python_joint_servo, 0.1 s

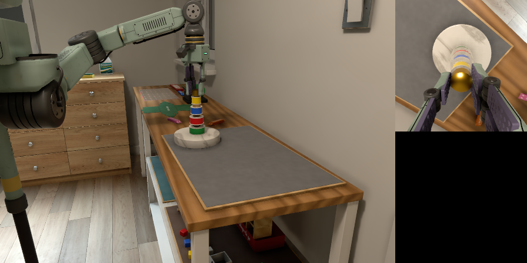R joints -76 106 74 92 73 104 123, 680 230 195, 1 -1 -100, -58 81 -1, 29. Torso joints 583. Base. Camera 382 -722 369, 29 91 -31, 95 -31 -2
arm.servo_j([-1.320, 1.845, 1.288, 1.610, 1.270, 1.823, 2.150])
arm.gripper.move(0.029)
torso.move(0.583)
base.move(0.000, 0.000, 0.000)

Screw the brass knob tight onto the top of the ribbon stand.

arm.servo_j([-1.320, 1.846, 1.288, 1.610, 1.270, 1.822, 2.143])
arm.gripper.move(0.051)
